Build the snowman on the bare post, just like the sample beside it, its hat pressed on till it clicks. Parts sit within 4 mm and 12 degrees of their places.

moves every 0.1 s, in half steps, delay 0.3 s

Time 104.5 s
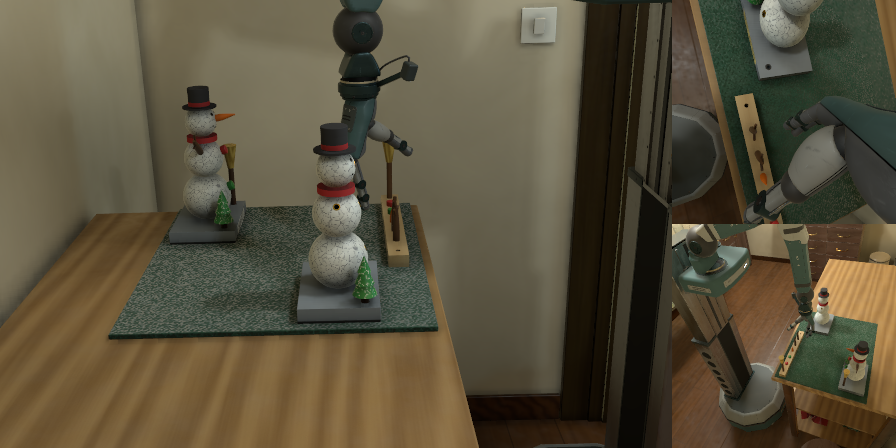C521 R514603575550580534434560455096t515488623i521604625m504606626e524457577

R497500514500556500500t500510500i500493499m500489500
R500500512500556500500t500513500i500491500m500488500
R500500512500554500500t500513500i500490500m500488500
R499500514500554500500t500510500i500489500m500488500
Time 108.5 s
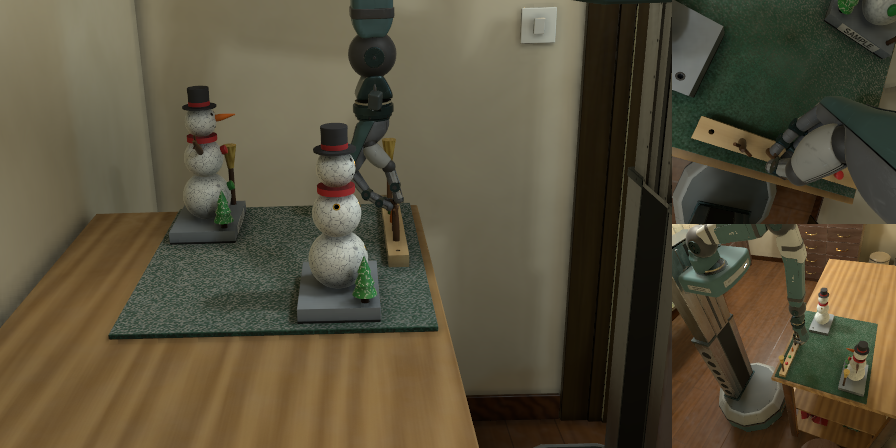C521 R517613578556580478426560529003t516537624i522556625m504554626e520466585

R503500492500434500500
R503500494500436500500
R503500494500436500500
R503500494500440500500
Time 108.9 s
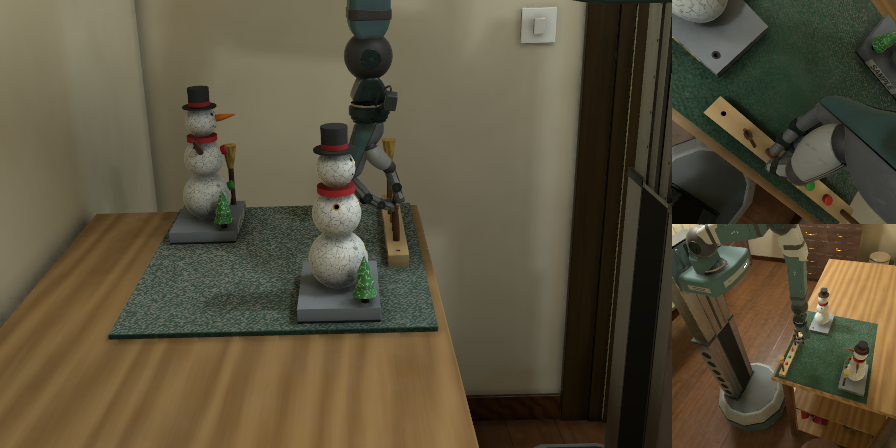C521 R517614578560580502420560497003t516537624i522555625m504554626e520467582

R503500496500460500500
hold
hold
hold
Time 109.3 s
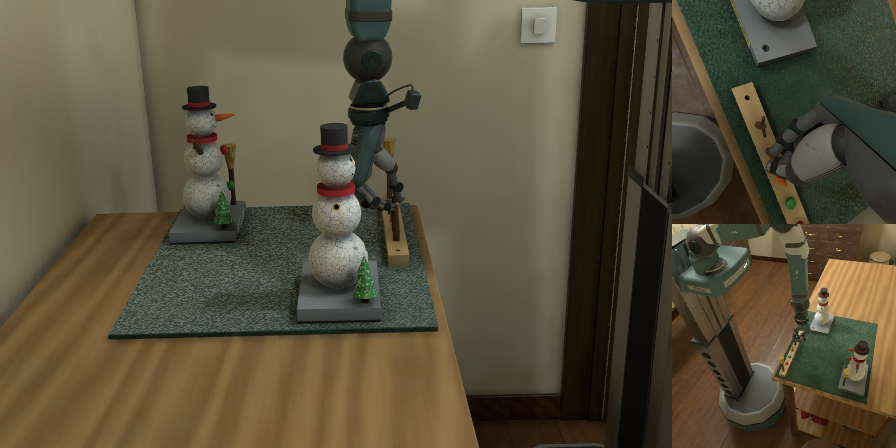C521 R518614578553580528429560462003t516537624i522555625m504553626e521467579

Rt500502500i500499500
Rt500499500i500501500m500499500
Rt500498500i500502500m500502500
Rt500496500i500504500m500505500
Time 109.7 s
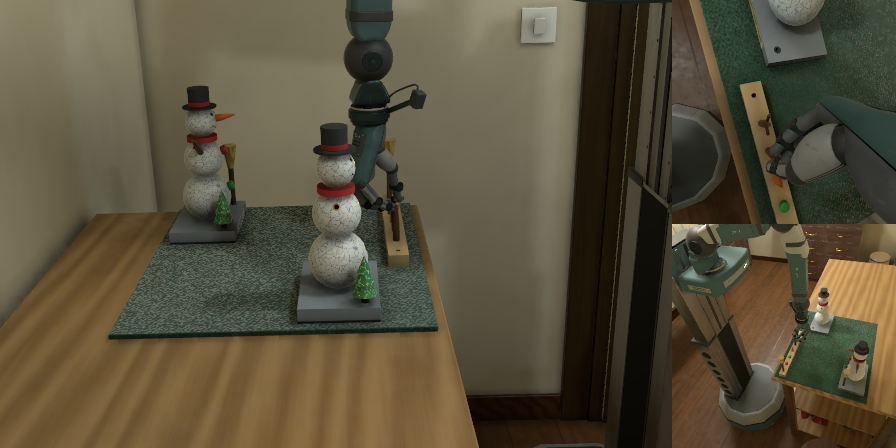C521 R518614578551580532432560457003t516537624i522555625m504553626e521467578

Rt499492500i500508500m500511500
Rm500511500
Rt499497500m500506500
hold
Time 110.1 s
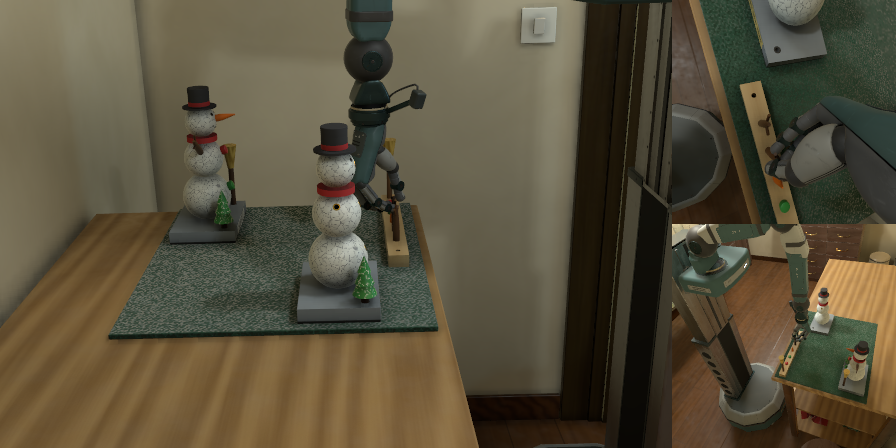C521 R518614578551580532432560458009t516534625i522558625m504557626e521467578

Ri499500500
hold
hold
hold
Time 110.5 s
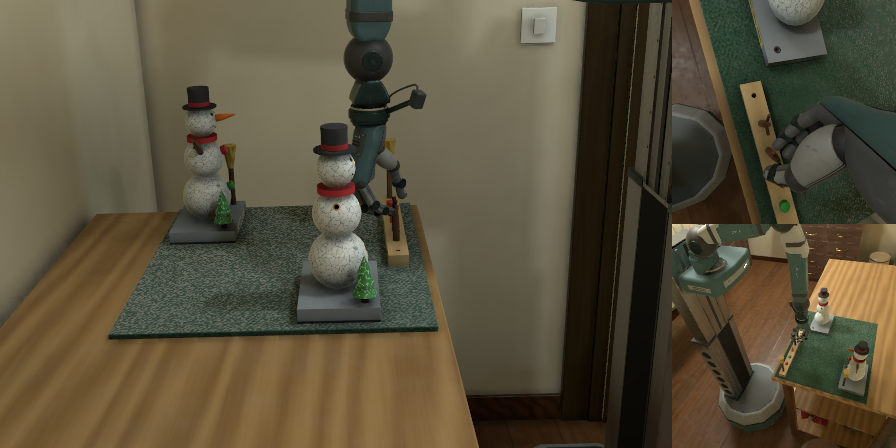C521 R518614578551580532432560458021t515529625i522564625m504565626e521467578

R487460492500496500500
R477426481500488500500
R484432479500468500500
R501466484500448498500
R506488487500438498500
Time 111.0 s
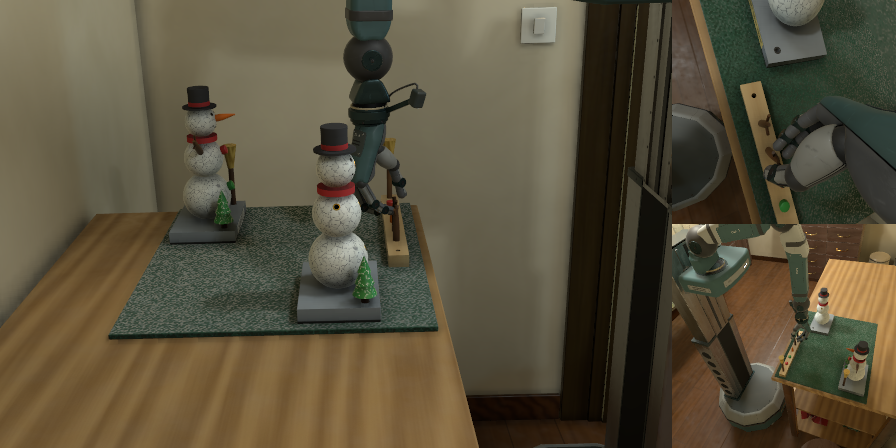C521 R517611577551580532433560457020t515529625i521564625m504565626e521465578

R508494487500436500500
R510496488500438500500
R512496488500438500500
R514496490500436500500
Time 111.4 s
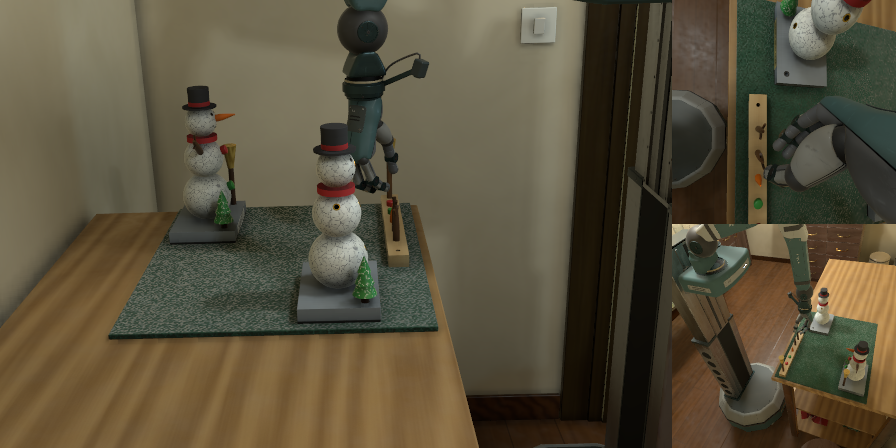C521 R515602574538580547449560438020t515529625i521564625m504565626e525456574

R516496493500436500500
R516498493500438500500
R518498493500438500500
R518500493500436500500
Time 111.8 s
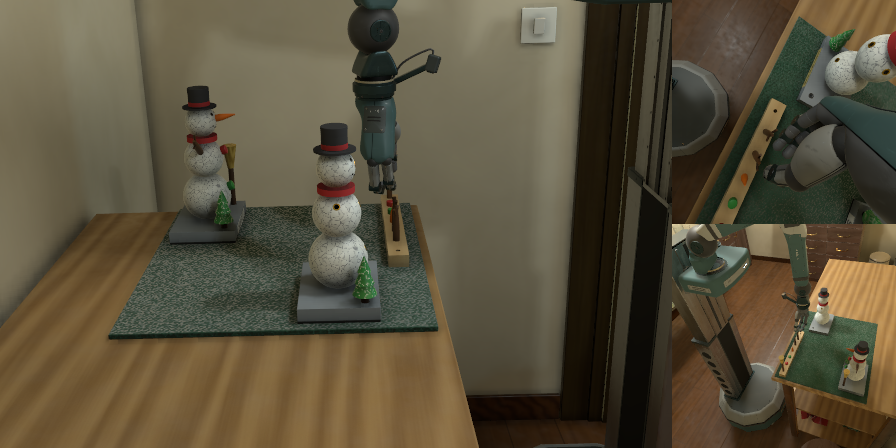C521 R516601572514580559481560422020t515529625i521564625m504565626e527455569

R518500493500436500500
R515502495500438498500
R515502495500438500500
R515502495500436500500
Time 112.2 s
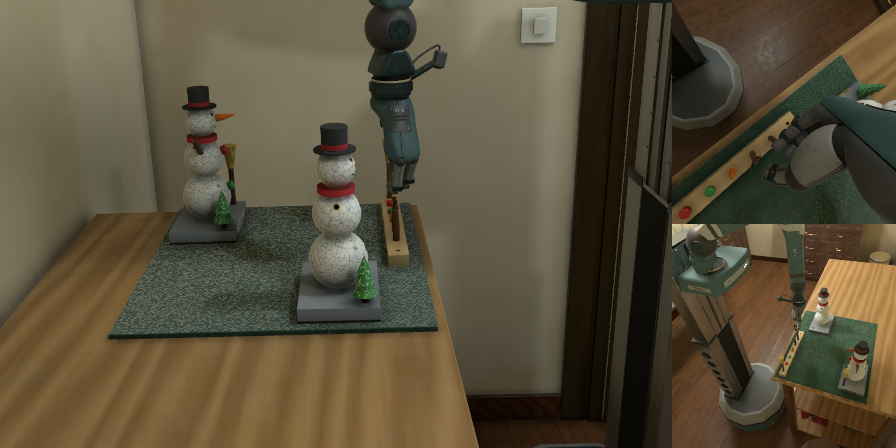C521 R519601571487580559517560422020t515529625i521564625m504565626e528454565

R515502495500436500500
R513504494500436500500
R511506494500438500500
R507506495500438500500
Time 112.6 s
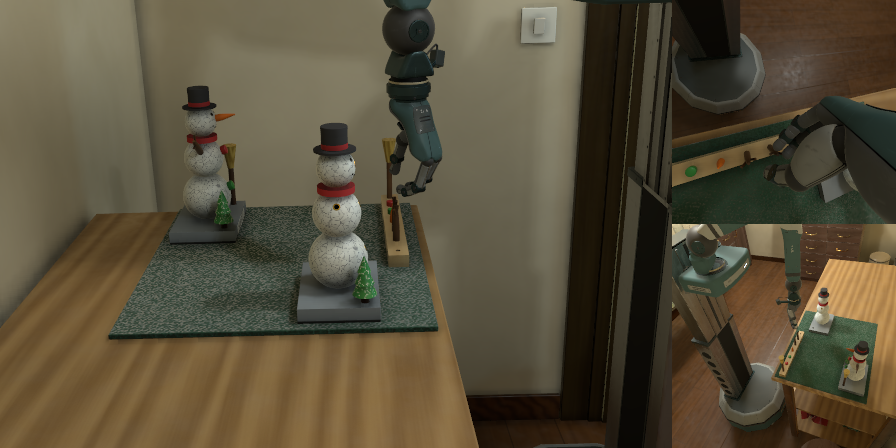C521 R521601569463580547549560437020t515529625i521564625m504565626e529454562

R507506495500440500500
R505504497500462500500
hold
R500498500500498500500
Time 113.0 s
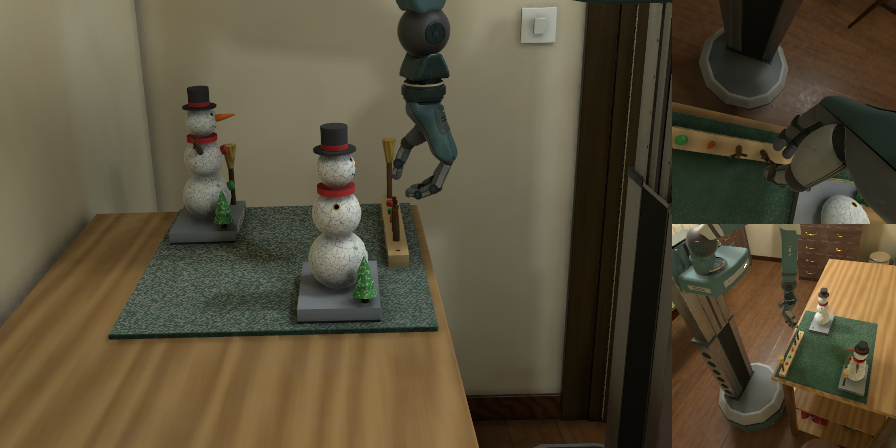C521 R523602567446580527572560465020t515529625i521564625m504565626e530455560

hold
R500500502
R498506502
R493528503500502500500
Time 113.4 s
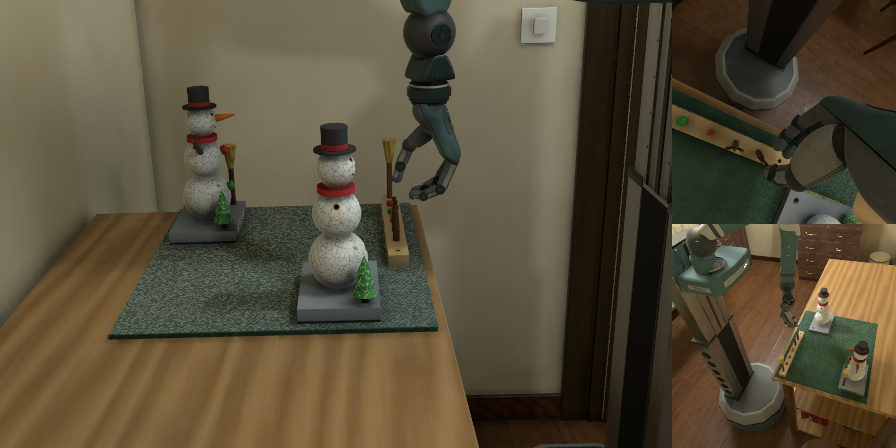C521 R523602566442580517577560477020t515529625i521564625m504565626e530455560

R487552504500504500500
R480556507500504500500
R480542507500504500500
R489522504
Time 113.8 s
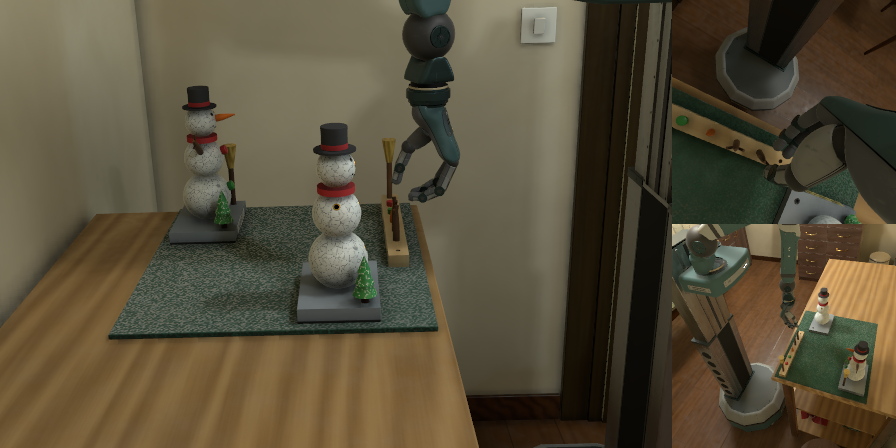C521 R523604566442580517576560477020t515529625i521564625m504565626e529457560

hold
hold
hold
Rt500506500i500495500m500494500
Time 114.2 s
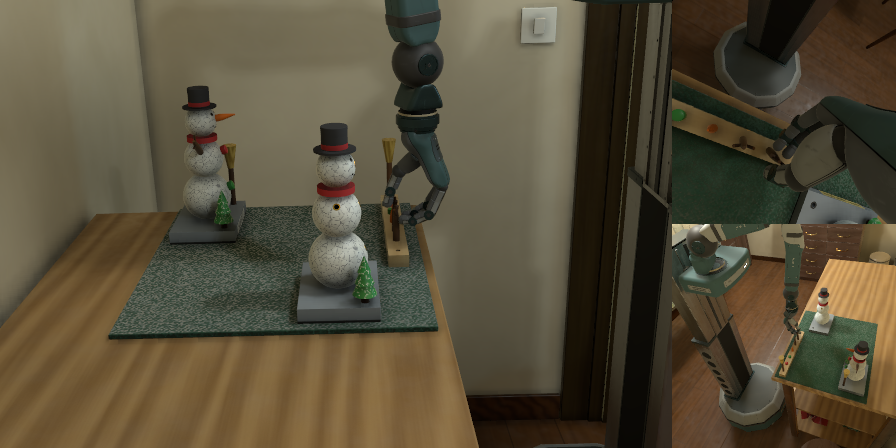C521 R519613568443580519576560475020t515529625i521564625m504565626e525466561

hold
Rt500506500i500495500m500494500
Rt500506500i500495500m500494500
Rt500505500i500495500m500494500
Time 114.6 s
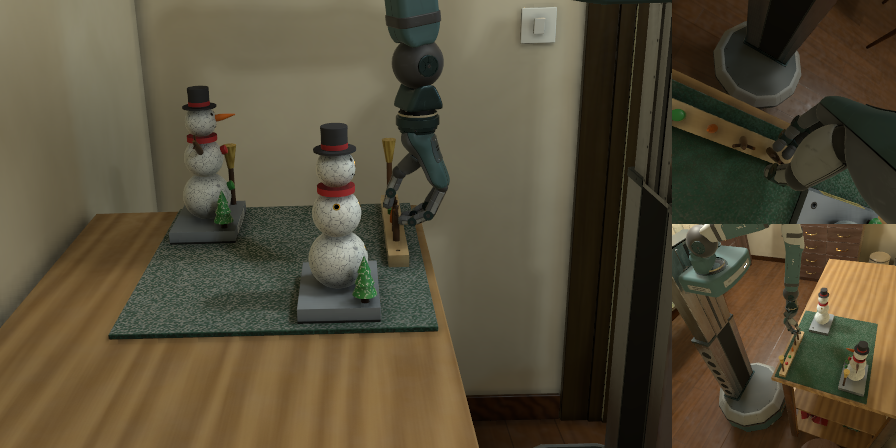C521 R519613568443580519576560475015t515532625i521562625m504562626e525466561

Rt500506500i500495500m500494500
Rt500504498i500498499m501498498
Rt501506497m501499498
hold
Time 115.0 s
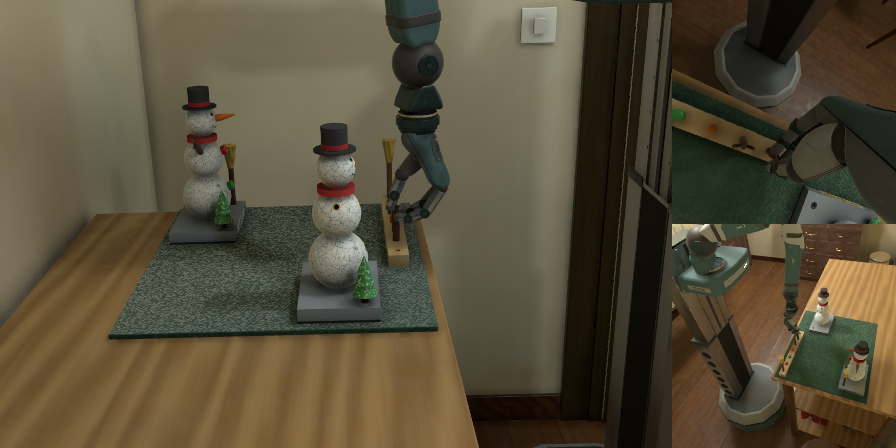C521 R519613567443580519576560475005t515537625i521557626m503555626e525466561

Rt500504499i500498499m500498499
Ri500497499
hold
hold
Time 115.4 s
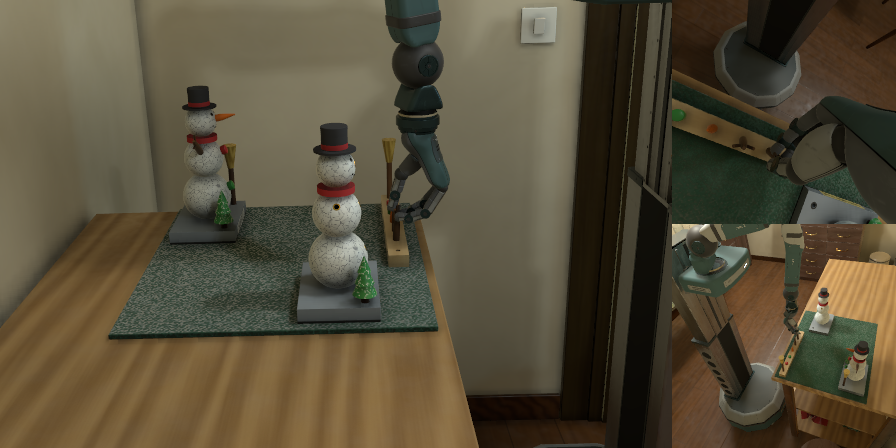C521 R519613567443580519576560475003t516538624i521557625m504556625e525466561

R498500498500524500500
R497500495500548500500
R497500493500560500500
R497500495500560500500
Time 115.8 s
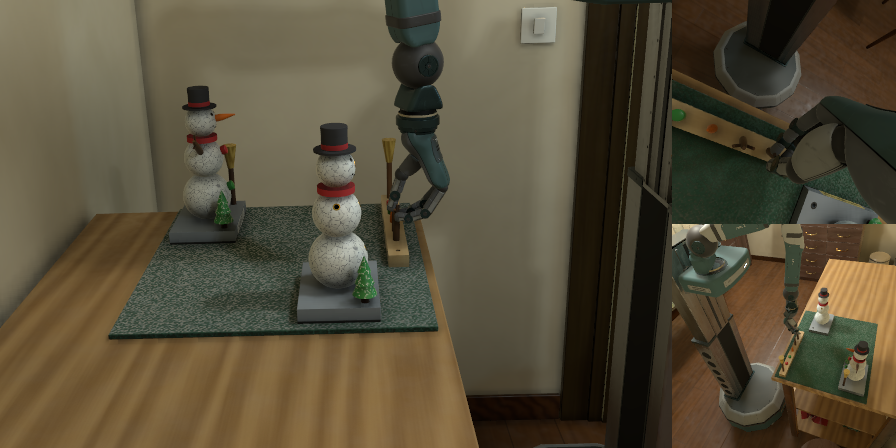C521 R519613568443580519576560474004t516538625i521557625m504556625e525466561

R497500495500558500500
R495500495500558500500
R497500495500560500500
R494500497500560500500
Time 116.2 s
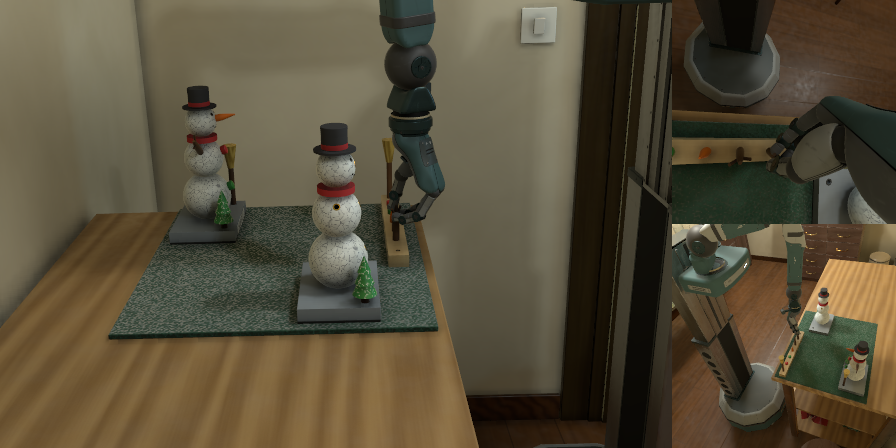C521 R519613567455580541559560446003t516538625i521556625m504556625e526466560

R494500497500560500500
R494500497500560500500
R492500499500558500500
R494500499500554500500
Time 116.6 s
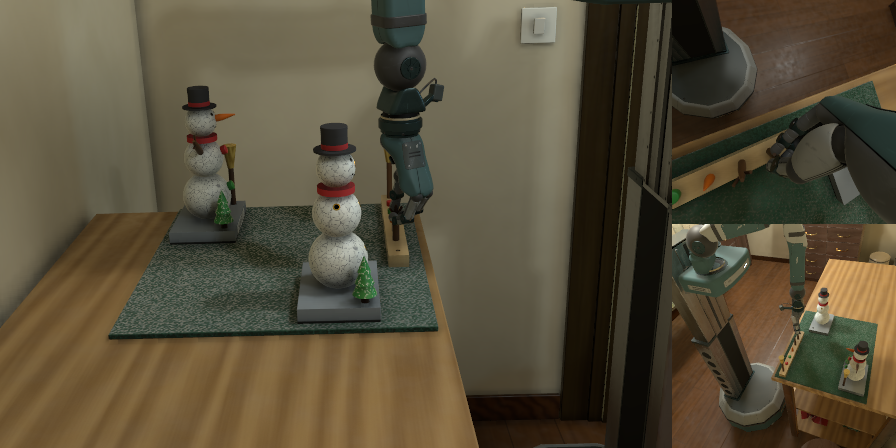C521 R519613567476580555532560427003t516538625i521556625m504556625e525466560

R496500499500536500500
hold
hold
hold
